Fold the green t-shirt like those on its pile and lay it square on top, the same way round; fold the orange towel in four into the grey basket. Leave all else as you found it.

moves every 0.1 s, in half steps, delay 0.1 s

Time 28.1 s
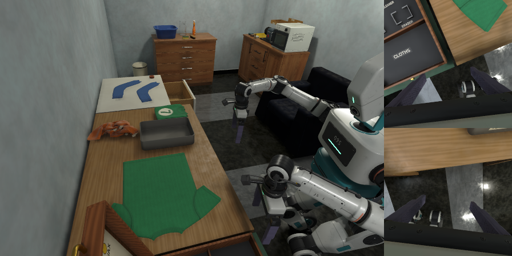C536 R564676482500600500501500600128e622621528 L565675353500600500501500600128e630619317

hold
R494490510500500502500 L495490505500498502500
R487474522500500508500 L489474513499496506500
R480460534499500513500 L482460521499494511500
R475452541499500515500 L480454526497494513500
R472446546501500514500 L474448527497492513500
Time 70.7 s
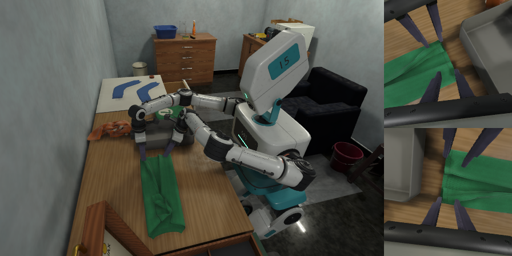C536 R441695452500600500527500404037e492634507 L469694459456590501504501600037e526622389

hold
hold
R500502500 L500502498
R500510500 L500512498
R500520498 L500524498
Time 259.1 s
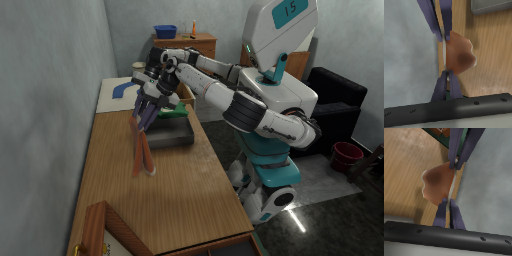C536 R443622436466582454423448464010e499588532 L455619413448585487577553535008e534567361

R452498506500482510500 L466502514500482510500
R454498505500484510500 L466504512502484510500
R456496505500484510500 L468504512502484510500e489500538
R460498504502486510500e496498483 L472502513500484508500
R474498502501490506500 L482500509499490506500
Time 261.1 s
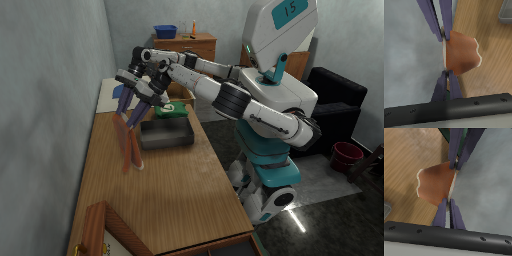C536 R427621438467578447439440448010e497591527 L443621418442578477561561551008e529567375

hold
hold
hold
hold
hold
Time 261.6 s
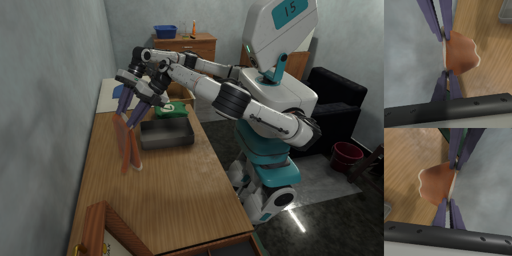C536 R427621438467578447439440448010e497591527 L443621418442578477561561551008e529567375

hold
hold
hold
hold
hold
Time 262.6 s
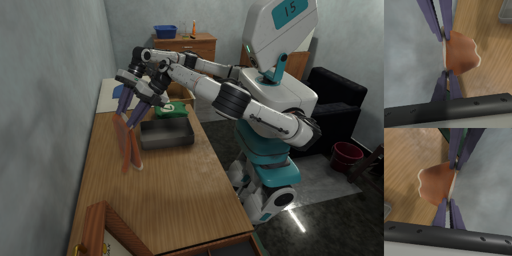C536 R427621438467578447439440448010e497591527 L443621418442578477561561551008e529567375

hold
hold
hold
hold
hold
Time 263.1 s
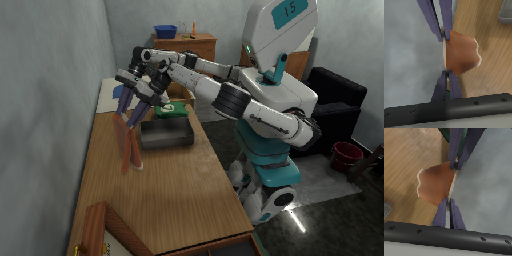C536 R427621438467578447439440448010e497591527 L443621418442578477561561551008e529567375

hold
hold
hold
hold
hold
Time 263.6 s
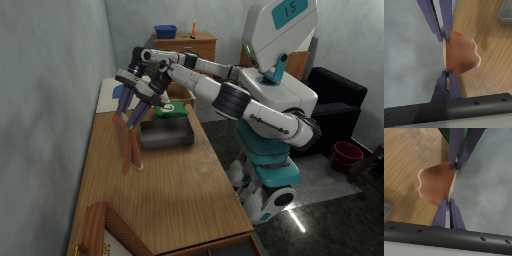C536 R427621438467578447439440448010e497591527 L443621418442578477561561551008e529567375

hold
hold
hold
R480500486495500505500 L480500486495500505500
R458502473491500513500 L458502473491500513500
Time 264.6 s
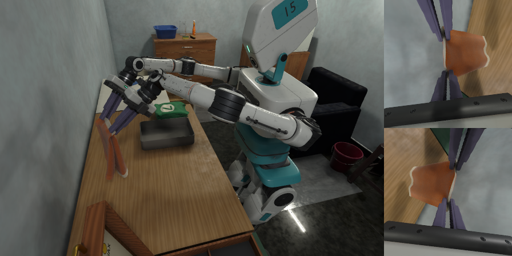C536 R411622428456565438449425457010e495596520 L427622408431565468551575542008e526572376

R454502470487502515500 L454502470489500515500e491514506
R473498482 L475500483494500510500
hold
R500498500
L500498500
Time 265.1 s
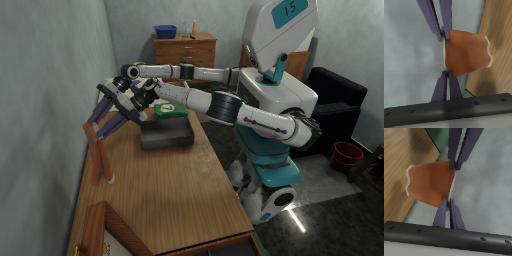C536 R403623423450557435455419463010e494600513 L419622402425556465544582537008e525574377

L498500500498500500500
hold
B499500494
B498500481
R501498504 B496500465
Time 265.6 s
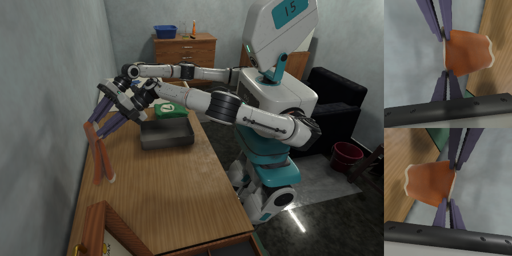C536 R403623425449557436455419464010e494600513 L418622405425556465545582536008e524574378

R499498506498500500500 L501498506 B494500451
L501498506 B493500440
R501500504 B492501434
R500500502 B492501432
L500500500 B492501434
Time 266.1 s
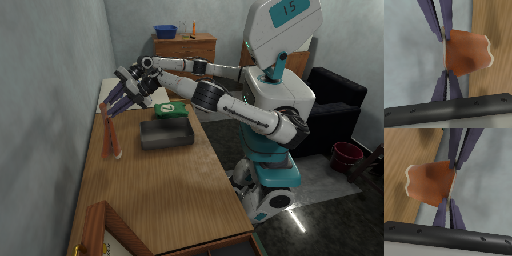C536 R405623468437557447448418474010e511600533 L416622444419556482551582525008e515574394

B493500439
R500500498500502500500 L500500500500502500500 B494500449
L500500498 B495500461
R499500496 B497500476
R499500496 L499498496
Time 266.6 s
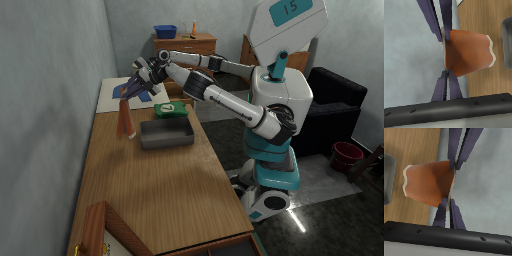C536 R415623505427556461444418486010e534601549 L421622480417556498555582515007e507574412

R497502495 L499500494
R497502497
hold
hold
hold
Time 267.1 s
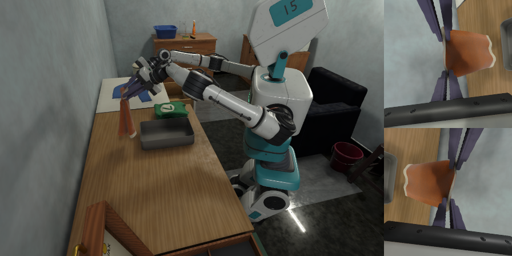C536 R415623506427557462444418486010e535600550 L421622480417556499555582514007e507574413

hold
hold
hold
hold
hold
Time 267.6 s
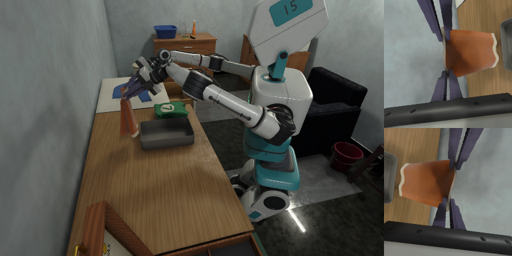C536 R415623506427557462444418486010e535600550 L421622480417556499555582514007e507574413

hold
hold
hold
hold
hold
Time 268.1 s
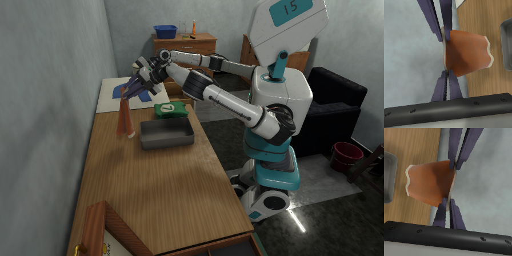C536 R415623506427557462444418486010e535600550 L421622480417556499555582514007e507574413

hold
hold
hold
hold
hold
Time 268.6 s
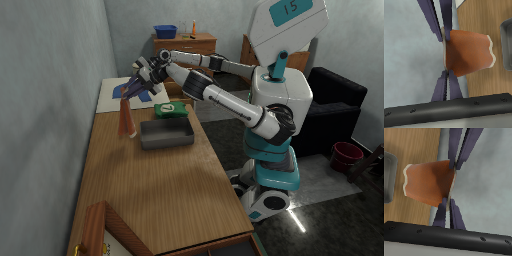C536 R415623506427557462444418486010e535600550 L421622480417556499555582514007e507574413

hold
hold
hold
hold
hold
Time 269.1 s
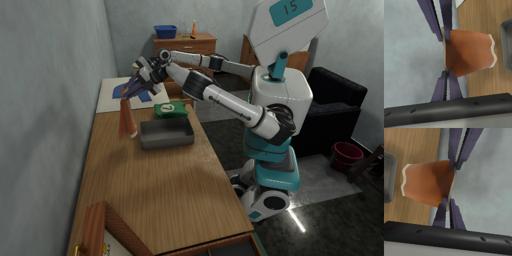C536 R415623506427557462444418486010e535600550 L421622480417556499555582514007e507574413

hold
hold
hold
hold
hold
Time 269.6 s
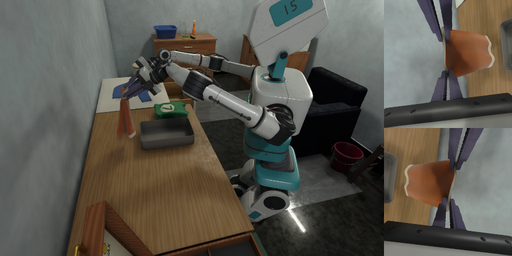C536 R415623506427557462444418486010e535600550 L421622480417556499555582514007e507574413

hold
hold
hold
hold
hold
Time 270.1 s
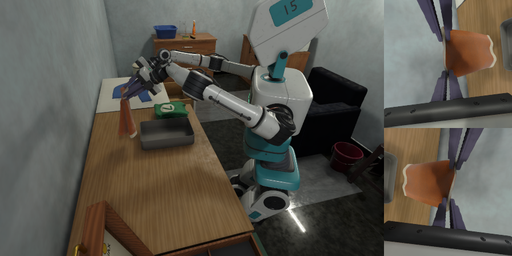C536 R415623506427557462444418486010e535600550 L421622480417556499555582514007e507574413

hold
hold
hold
hold
hold
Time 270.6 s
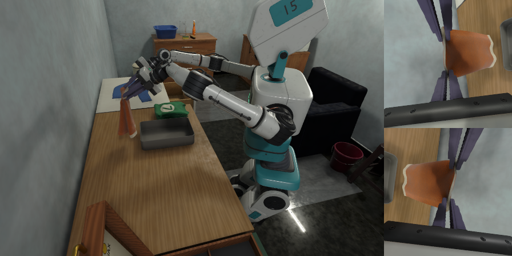C536 R415623506427557462444418486010e535600550 L421622480417556499555582514007e507574413

hold
hold
hold
hold
hold
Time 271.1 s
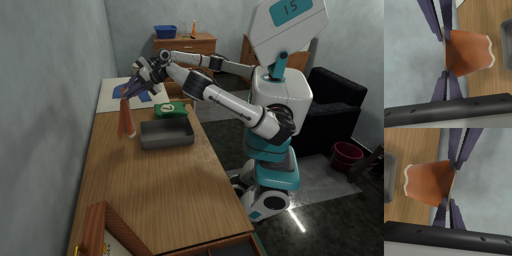C536 R415623506427557462444418486010e535600550 L421622480417556499555582514007e507574413

hold
hold
hold
hold
R500516502 L500516502
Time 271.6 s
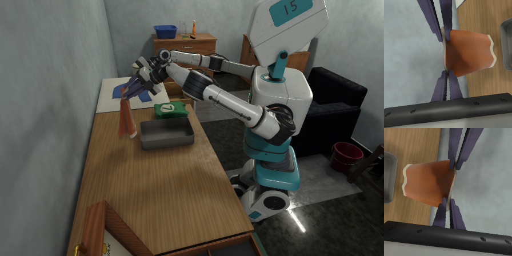C536 R415623506427557462444418486010e535600550 L421622480417556499555582514007e507574413

R501534504 L501534504
R499544506500500498500 L500544508500500498500
R502540508 L502542508
R506538507 L503538505
R508534506502500500500 L507536504
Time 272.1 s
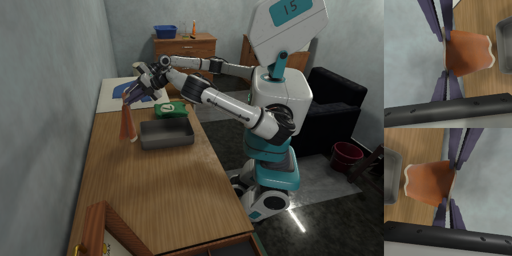C536 R415632507428557461443419486010e536605551 L421631482418557499556582515007e506578414

R515530509501500498500 L514530507499500496500
R525524508501500496500 L523524509
R538520513501500496500 L538518513501500496500e503494505
R549518517501500496500 L551518516501502496500e505488503
R558516517501500494500 L556516517501502494500e505488505
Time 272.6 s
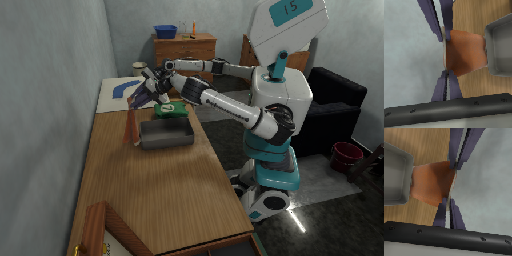C536 R422639510429560463441421485010e540608558 L428639485419559499558580515007e505580416

R558518517501500494500 L557520515501500494500
R555522515501500494500e535496541 L555520515502498493500
R553524514501498494500 L553522514501500494500
R550522512502498493500 L550524512501500494500
R550524512502500493500 L550526512501500494500
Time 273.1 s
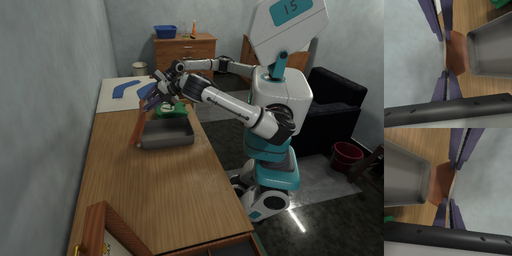C536 R438645514432564463437424484010e550609570 L443644489422563500562577515007e506579417

R551526514501500494500 L551526514501500494500
R551528514501500494500 L551528514502500493500
R548530513502500493500 L548530513502500493500
R548532511502500493500 L548532511501500494500
R546532511501500494500 L546534511501500494500e504506517
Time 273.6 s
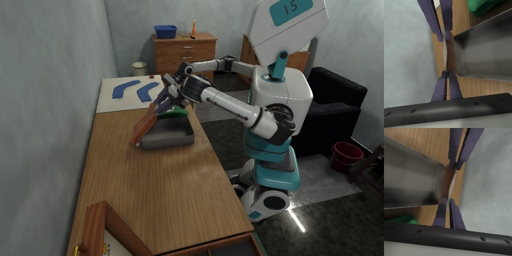C536 R452653518436568464433428483010e560611577 L457652492426567501566573517007e506581420

R544534512501500494500 L544534512502500493500
R542534510502498493500 L541534508502500493500
R537536509 L539536509501500494500
R535536508501500496500 L535536510501500494500
R533536508501500494500e521500511 L533536508501500494497
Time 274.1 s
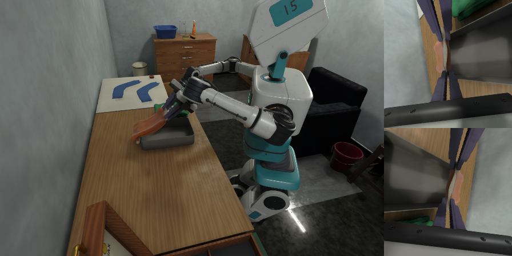C536 R462661520439571465430431482009e568613582 L468661495429571502570569518007e507584425

R531534507501500494500 L531536507501500494500
R527534508501500496500 L526534506501500496500
R526534506501500496500 L524534506501500496500
R522532507501500496500 L522532507501500496500
R520530505 L520530505
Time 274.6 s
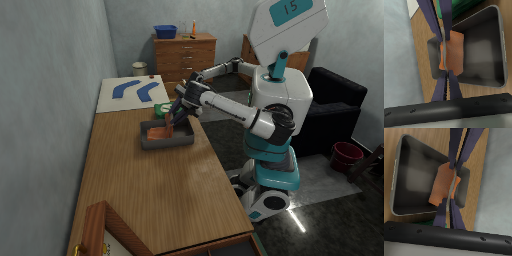C536 R471672522443574466426435481009e573614585 L476671497433574503573566518007e507589428

R517528504501500498500 L517528504501500498500e503512512
R509516504 L511516501e504500509
Le500502502
R500500500 L500500500
hold
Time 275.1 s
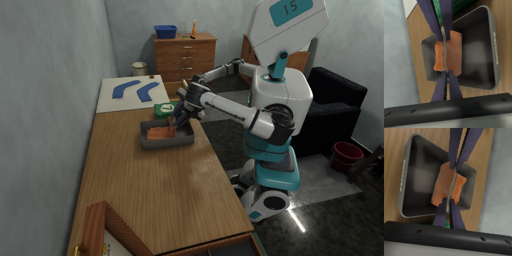C536 R474676523444576466425436481009e575616585 L479676498433575503574565519007e508592431

hold
hold
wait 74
R509508502501500496500 L509508502501500496500
R518516506502500491500 L516518506502500491500
R520522507501500489500 L520524507503500487500
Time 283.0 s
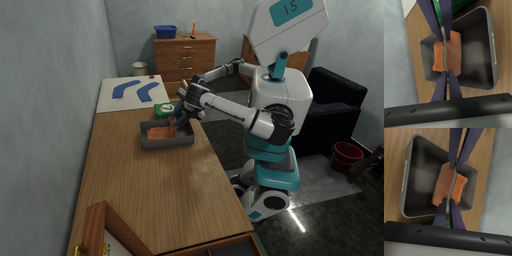C536 R475678523446577466424438481009e575616585 L481677498435576504575563519007e508592430

R522526507503500487500 L523526509505500486500
R524530506505500486500 L522528507504500484500
R525530508505500486500 L525532508504500484500
R525532508504500484500 L525532508504500484500
R522534507504500483500 L524534506504500483500e498516499
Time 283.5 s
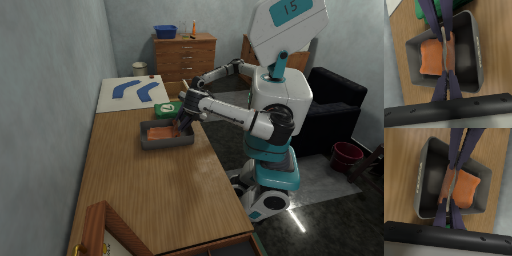C536 R482685526456584469417448479009e575616585 L487685500446584506583552521007e506597429

R520532505504500484500 L520532505504500483500
R518530506502500485497 L517532504504500484500
R517528504503500487500 L516528504503500487500
R514524505503500489497 L514524505503500489500
R507514502 L507514502502500493500
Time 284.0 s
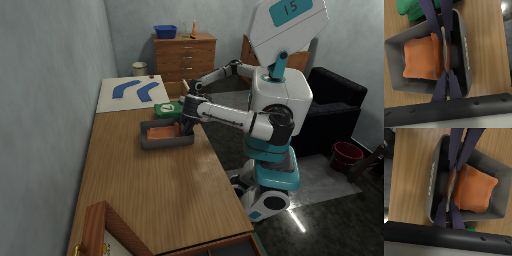C536 R487694527468590472411461477009e572618584 L492693502458590509589539523007e505602428

R502504500501500498497
hold
hold
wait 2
R502498501501498496500e493492498 L504500501501500494500
R505498503501498489500e484488494 L509498502503498489500
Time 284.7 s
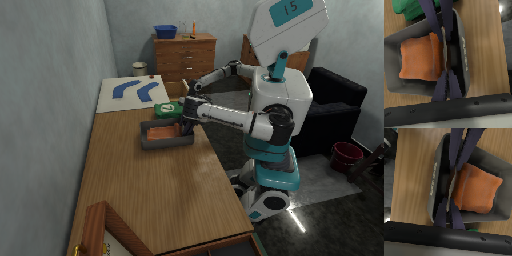C536 R487695527470591473410463477008e571618583 L493694502460591510590538523007e505604428

R505498503503498487500 L509498502505498486500
R509498502504498484500 L511500501504498484500
R509496502504498484500 L513500503504498483500
R509498504504498484500 L513498503504498483500
R509498502504498484500 L509498502504498484500
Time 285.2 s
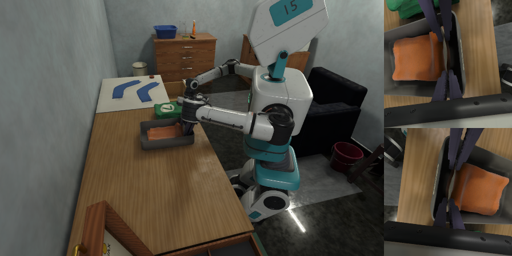C536 R489694528482595475407475474008e566616581 L495694502471595512593525525007e504605424

R507498502505498486500 L507498502503498489500
L504500501502500493500
R502500501
hold
hold
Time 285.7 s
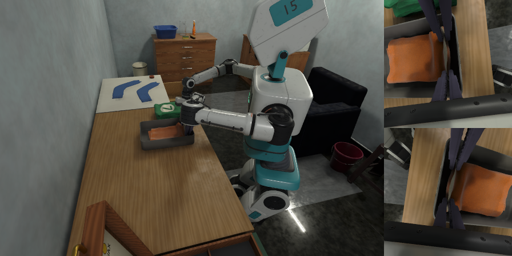C536 R491694528491597477405484473008e562615579 L497694503480597515595516527007e503606422

R498500499500500500506 L500500498500500500507
R496500499500500500513 L498500499500500500514
R496498499 L496498499
R496498499 L496498499
hold
